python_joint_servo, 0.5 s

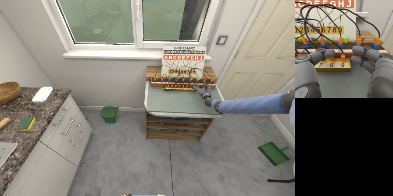R joints 72 44 -129 69 38 -32 -166, 1053 -479 923, 98 -2 -20, -3 -100 -6, 43, tips 0 -35 161, 15 31 160, -15 31 160. Torso joints 895. Base. Camera 139 -7 1710, 68 2 -73, 2 -100 -1
arm.servo_j([1.250, 0.766, -2.253, 1.210, 0.662, -0.556, -2.891])
arm.gripper.move(0.043)
arm.move_thumb(0.000, -0.035, 0.161)
arm.move_index(0.015, 0.031, 0.160)
arm.move_middle(-0.015, 0.031, 0.160)
torso.move(0.895)
base.move(0.000, 0.000, 0.000)

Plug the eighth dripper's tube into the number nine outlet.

arm.servo_j([1.335, 0.906, -2.185, 1.544, 0.538, -0.881, -2.975])
arm.gripper.move(0.041)
arm.move_thumb(0.000, -0.032, 0.159)
arm.move_index(0.015, 0.031, 0.159)
base.move(0.000, 0.000, -0.001)
